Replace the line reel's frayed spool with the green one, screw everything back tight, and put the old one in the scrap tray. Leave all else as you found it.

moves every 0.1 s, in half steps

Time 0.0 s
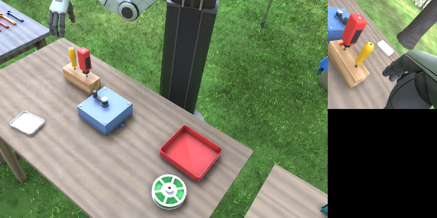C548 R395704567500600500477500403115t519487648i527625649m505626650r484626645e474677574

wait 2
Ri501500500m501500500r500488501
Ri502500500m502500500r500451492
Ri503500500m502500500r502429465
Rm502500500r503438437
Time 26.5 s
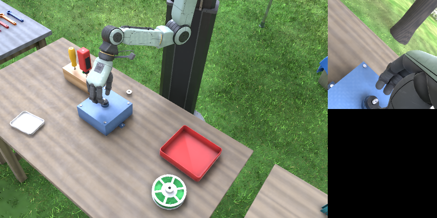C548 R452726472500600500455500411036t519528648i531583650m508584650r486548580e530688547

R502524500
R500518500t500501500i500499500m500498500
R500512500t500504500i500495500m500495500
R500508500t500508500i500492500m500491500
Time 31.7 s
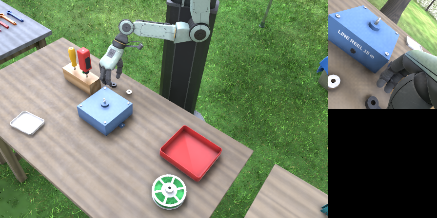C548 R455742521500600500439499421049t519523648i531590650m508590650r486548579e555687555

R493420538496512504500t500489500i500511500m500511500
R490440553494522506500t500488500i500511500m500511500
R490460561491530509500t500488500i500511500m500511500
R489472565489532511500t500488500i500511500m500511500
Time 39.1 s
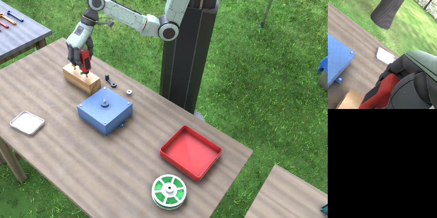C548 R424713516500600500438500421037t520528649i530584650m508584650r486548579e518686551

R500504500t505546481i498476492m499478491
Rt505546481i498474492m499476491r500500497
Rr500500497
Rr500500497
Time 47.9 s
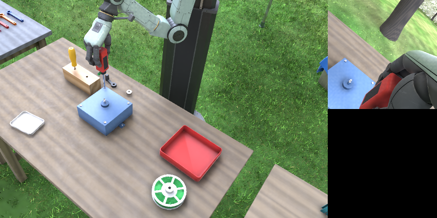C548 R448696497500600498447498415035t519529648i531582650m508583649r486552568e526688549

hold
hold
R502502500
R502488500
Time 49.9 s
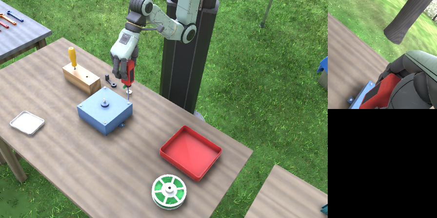C548 R477692475501600498447499415036t519528649i531583650m509583650r486552568e537689551

R500516500
R498518500
R498516502
R500518500t504539486i498480494
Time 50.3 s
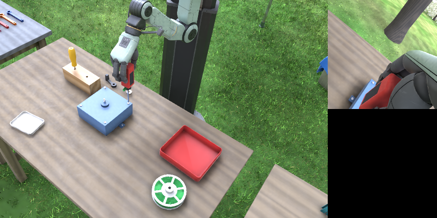C548 R477696475501600498447499415036t519528648i531583650m509583650r486552568e539689553

R502524500
R502522500500500498500
Rt505541485i497479493m498480492
R500520500t505542484i497478493m498479492
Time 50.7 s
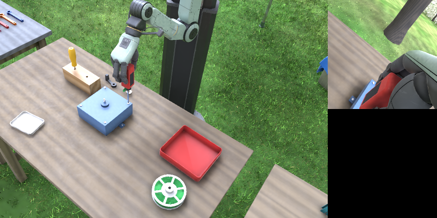C548 R477697475501600497447498415035t519528648i531583650m509583649r486552568e539689554

Rt505543484
Rt505544483i498476493m499478492
R500518502t505545482m499478491
hold
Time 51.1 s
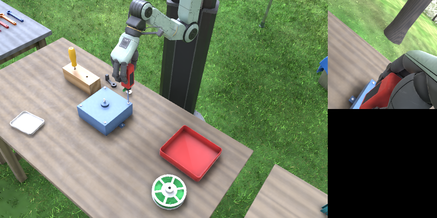C548 R477697475501600497447498415035t519528648i531583650m508583649r486552568e539689553

R500518500
hold
Rt505544483i497477493
hold
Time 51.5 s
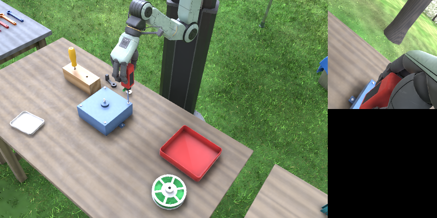C548 R477696475501600497447498415035t519529648i531583650m508583649r486552568e539689553

R500518500t505543484m500479492
R500518500
hold
hold
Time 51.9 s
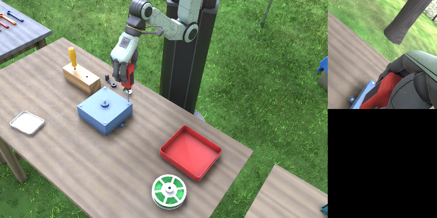C548 R477696475501600497447498415035t519529648i531583650m509583649r486552568e539689553

R500518502t505542484i497478493
hold
R500518500
hold
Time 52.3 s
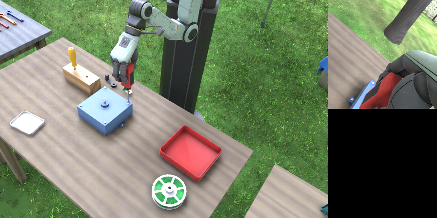C548 R477696475501600497447498415035t519528648i531583650m509583649r486552568e539689553

hold
R502518500
hold
R500516500
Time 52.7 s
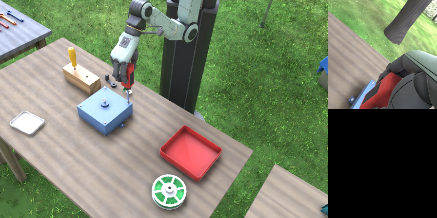C548 R477696475501600497447498415035t519528648i531583650m509583649r486552568e539689553

R500516502
hold
R500516500
R500514500
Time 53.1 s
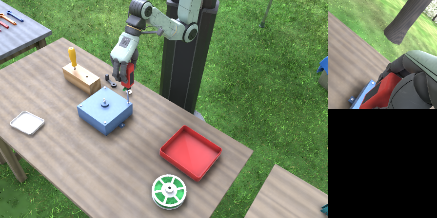C548 R477696475501600497447498415035t519528648i531582650m509583649r486552568e539689553

hold
hold
hold
hold
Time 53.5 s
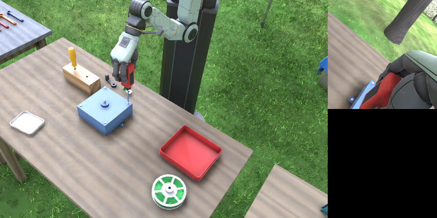C548 R477696475501600497447498415035t519528648i531582650m509583649r486552568e539689553

hold
hold
hold
hold
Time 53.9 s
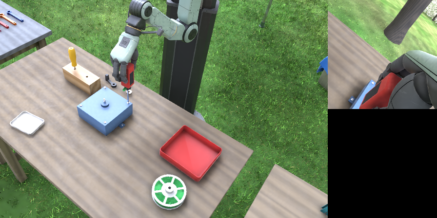C548 R477696475501600497447498415035t519528648i531582650m509583649r486552568e539689553

hold
hold
hold
hold
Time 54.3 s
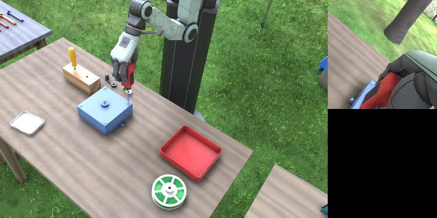C548 R477696475501600497447498415035t519528648i531582650m509583649r486552568e539689553

hold
hold
R500502500
R500488500
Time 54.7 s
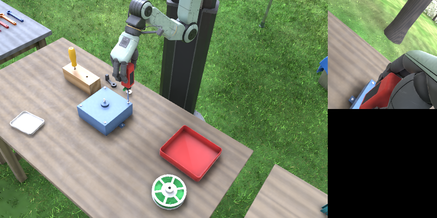C548 R477696475501600498447499415035t519528648i531582650m509583649r486552568e538689553

R500474500
R496466496t505541485m498480492
R478476474
R458488447t504540486i497479494
